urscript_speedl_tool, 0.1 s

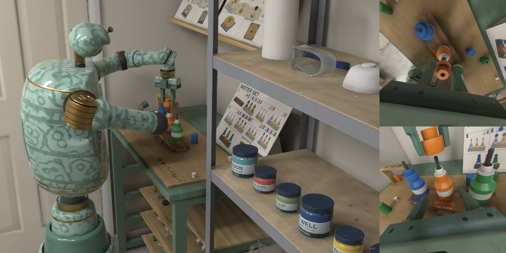R -136 768 2105, 68 34 65, 69 0 -72, 74. L -99 674 2133, 0 100 -1, 90 0 -43, 37. Base. Camera 873, 0 35 94, 100 0 0

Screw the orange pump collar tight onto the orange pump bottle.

speedl(in_tool([0.001, 0.004, 0.077, 0.00, 0.00, 0.00]), a=5) # right
rq_move(83) # right
speedl(in_tool([0.013, 0.007, 0.070, 0.00, 0.00, 0.00]), a=5) # left
rq_move(182) # left
set_base([0.000, 0.000, 0.00])
